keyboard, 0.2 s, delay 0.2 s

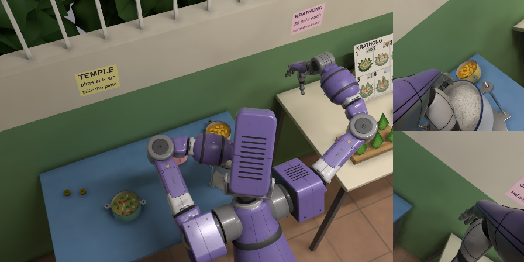R 397 1207 1206, 0 100 0, -40 0 92, 96, tips 15 -12 123, 21 106 124, 4 106 125, -13 107 122. L 109 1342 908, -1 100 2, 37 2 -93, 96, tips 15 14 121, 21 -114 118, 4 -115 119, -13 -112 118. Base. Camera 1502, -2 79 62, 100 2 0

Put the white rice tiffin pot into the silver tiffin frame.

L> f6
